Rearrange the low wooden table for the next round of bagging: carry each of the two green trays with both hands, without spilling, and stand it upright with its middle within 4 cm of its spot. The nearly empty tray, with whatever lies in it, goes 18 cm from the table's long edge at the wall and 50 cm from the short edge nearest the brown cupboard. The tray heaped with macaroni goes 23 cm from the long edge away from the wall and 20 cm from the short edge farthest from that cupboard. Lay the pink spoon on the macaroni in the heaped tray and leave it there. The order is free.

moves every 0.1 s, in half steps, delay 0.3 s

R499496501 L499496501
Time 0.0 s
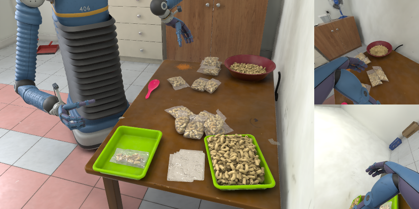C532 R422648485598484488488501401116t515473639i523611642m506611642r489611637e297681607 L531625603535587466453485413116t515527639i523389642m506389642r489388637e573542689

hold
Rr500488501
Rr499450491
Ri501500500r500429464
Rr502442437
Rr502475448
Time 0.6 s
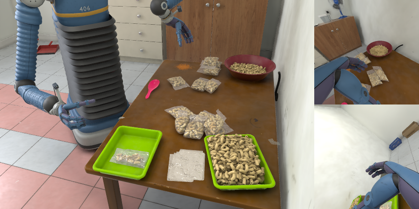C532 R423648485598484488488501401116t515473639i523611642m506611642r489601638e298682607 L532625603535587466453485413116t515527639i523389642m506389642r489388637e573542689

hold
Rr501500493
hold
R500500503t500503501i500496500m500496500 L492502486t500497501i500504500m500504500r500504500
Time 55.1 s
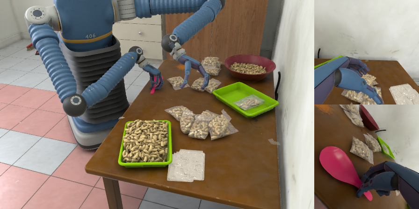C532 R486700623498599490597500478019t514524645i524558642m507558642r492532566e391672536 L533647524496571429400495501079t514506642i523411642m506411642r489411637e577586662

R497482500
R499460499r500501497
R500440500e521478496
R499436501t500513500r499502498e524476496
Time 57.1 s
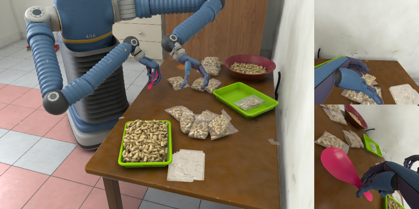C532 R484675592498599490598500480019t514524645i524558642m506557642r491536558e376655516 L533647524496571429400495501079t514506642i523411642m506411642r489411637e577586662

R498498391500492500500e430480474
R498498391500492497500e436480477
R498496391500494497500e440478481
R496496390500494500500
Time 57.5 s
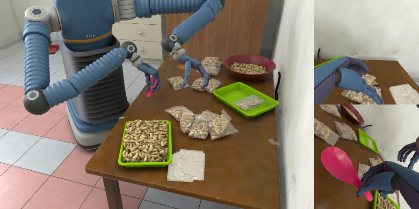C532 R483673565498599490599501486019t514524645i524558642m506557642r491536558e360649509 L533647524496571429400495501079t514506642i523411642m506411642r489411637e577586662

R496494390500494500500
R496498390500494500500
R498498391499494499500
R498494391499494499500e472480489
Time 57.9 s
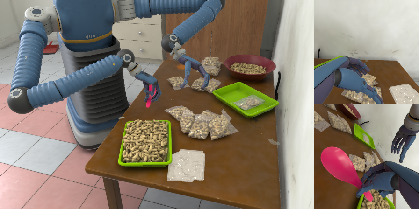C532 R482673541499599490600500491019t514524645i524558642m506557642r491536558e347643504 L533646524496571429400495501079t514506642i523411642m506411642r489411637e577586662

R496496390500494500500e476478490
R496496390501494499500e482484493
R495496391e489486494
R495500391
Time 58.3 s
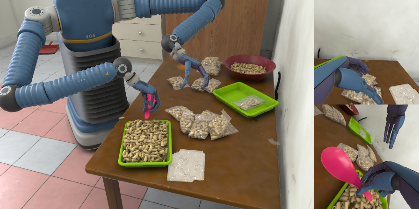C532 R481673518499599489600500496019t514524645i524558642m506557642r491536558e339639502 L533647524496571429400495501079t514506642i523411642m506411642r489411637e577586662

R496508398499500499500
R495522411
R495538436
R497546463
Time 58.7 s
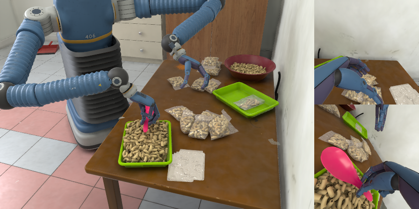C532 R480674494500600490600500499019t514524645i524558642m506557642r491536558e335635500 L533647524496571429400495501079t514506642i523411642m506411642r489411637e577586662

R498542484
R499528496
R499512501e506504503
R499502501
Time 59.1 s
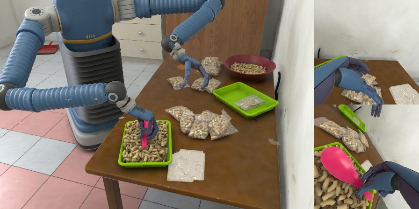C532 R479682479500600490600500499019t514524645i524558642m506557642r491536558e335638501 L533647524496571429400494501079t514506642i523411642m506411642r489411637e577586662

hold
hold
hold
hold
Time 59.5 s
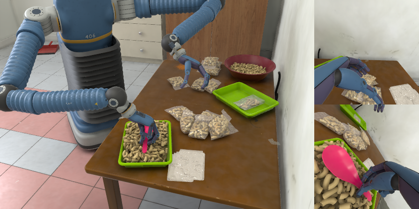C532 R479686478500599490600500499019t514524645i524558642m506557642r491536558e335639502 L533646524496571429400495501079t514506642i523411642m506411642r489411637e577586662

hold
hold
hold
Rt501514500
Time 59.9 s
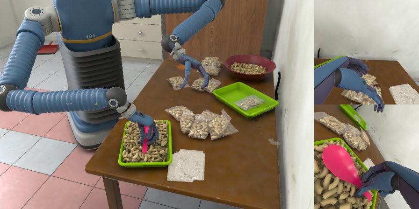C532 R479686479500599490600500499019t514524645i524558642m506557642r491536558e335639502 L533647524496571429400494501079t514506642i523411642m506411642r489411637e577586662

Rt501508500i499498499m500498498r500499503
Rt501497500i500506500m501506500r501498506
Rt500490499i500511500m501512500r501495509
Rt500488499i500510500m500511500r501497509
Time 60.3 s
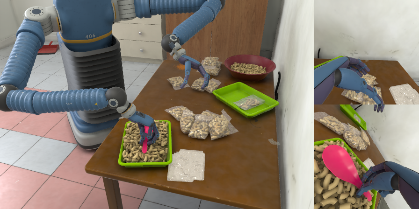C532 R479686479500599490600500499019t514524645i524558642m506557642r491536558e335639502 L533647524496571429400494501079t514506642i523411642m506411642r489411637e577586662

Rr500499506
hold
Rt500496500
R499494501
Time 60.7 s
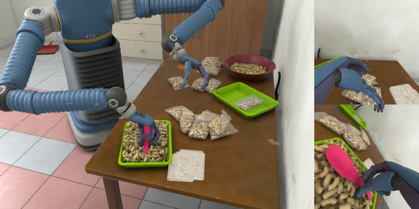C532 R479686479500599490600500499037t515517644i524568642m507568642r492531567e335639502 L533647524496571429400494501079t514506642i523411642m506411642r489411637e577586662

R499480501t500497500
R497460500t500496499i500502500m500502500
R493436501t500498499
R484418502t500499500i500503500m500503500
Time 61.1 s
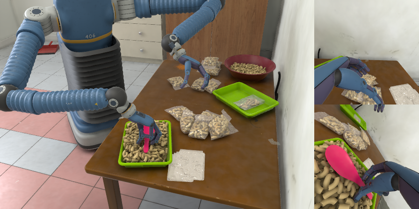C532 R479686479500599490600500499044t515511644i523570642m506571642r491531570e335639502 L533647524496571429400494501079t514506642i523411642m506411642r489411637e577586662

R467408502t500496499i500505500m500505500
R449412501t500498500i500502500m500502500e462460488
R435422498t500496499i500504500m500503500
R429434498t500498499i500501500m500501500
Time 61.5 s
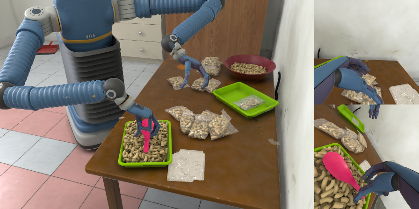C532 R478674479500599490600500499048t515510644i523573642m506573642r491532570e334634500 L533647524496571429400494501079t514506642i523411642m506411642r489411637e577586662

R439450499t500495499i500505500m500505500
R455464500t500491498i500507500m500507500
R476480499t500488498i500510500m500510500
R490492499t500490498i500508500m500508500
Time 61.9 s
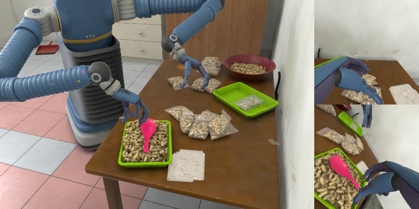C532 R465658479500599489600499498055t515507644i524577642m506577642r491532570e322626499 L533647524496571429400495501079t514506642i523411642m506411642r489411637e577586662

hold
hold
hold
hold
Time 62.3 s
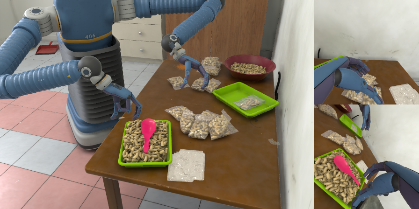C532 R459653479500599490600500499076t515497642i524587642m506587642r491532570e317624499 L533647524496571429400494501079t514506642i523411642m506411642r489411637e577586662

R499496501
hold
hold
hold
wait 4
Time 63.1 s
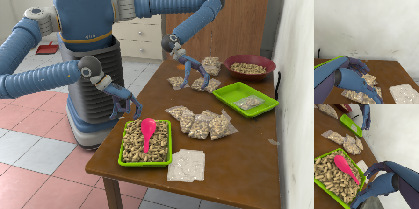C532 R459654479500599490600500499079t515495642i524589642m506589642r491532570e317624499 L533647524496571429400494501079t514506642i523411642m506411642r489411637e577586662

hold
hold
hold
hold
